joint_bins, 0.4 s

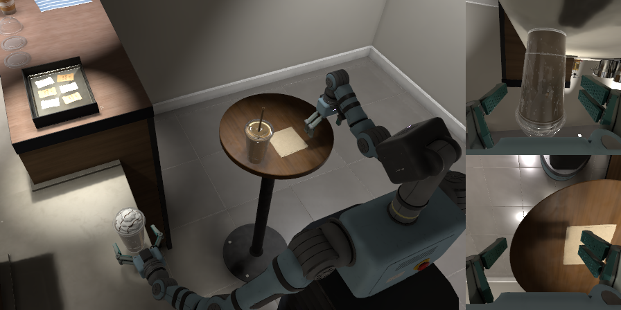R joints 68 0 46 0 -114 0, 552 -212 218, 0 0 -100, 0 100 0, 120. L joints 2 41 52 -2 26 48, 474 549 86, 98 13 -14, -15 99 -8, 120. Torso joints 442. Camera -274 595 1305, 58 -31 -75, -42 -90 4

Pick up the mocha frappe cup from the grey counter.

128 128 128 128 128 128 255 161 120 91 90 142 146 195 128
